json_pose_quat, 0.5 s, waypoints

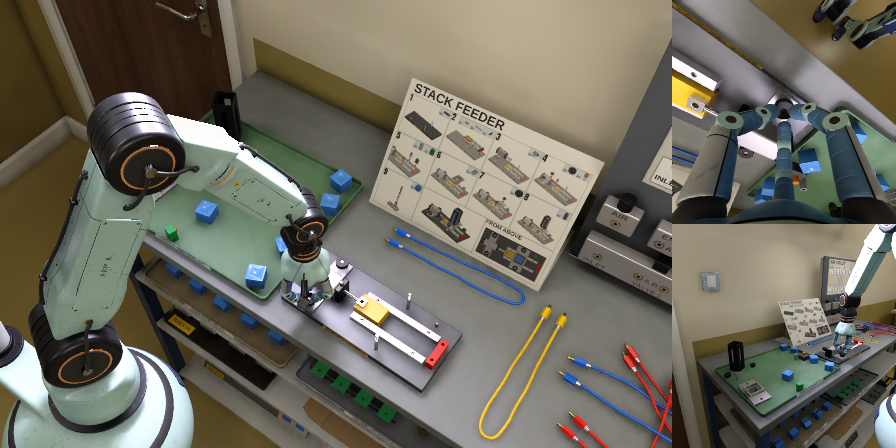R 352 -176 961, 1 0 -100, -8 100 0, 14, tips 0 -15 147, 13 8 147, -13 8 147. Base. Camera -181 -621 2104, 49 35 -80, 57 -82 -1
{"arm": {"position": [0.352, -0.176, 0.961], "rotation": [0.006, -0.038, 0.999, -0.001], "gripper": 0.014, "thumb": [0.000, -0.015, 0.147], "index": [0.013, 0.008, 0.147], "middle": [-0.013, 0.008, 0.147]}, "base": [0.000, 0.000, 0.000]}

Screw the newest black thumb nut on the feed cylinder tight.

{"arm": {"position": [0.352, -0.176, 0.949], "rotation": [0.005, -0.127, 0.992, 0.001], "gripper": 0.015, "index": [0.013, 0.007, 0.146], "middle": [-0.013, 0.007, 0.147]}}
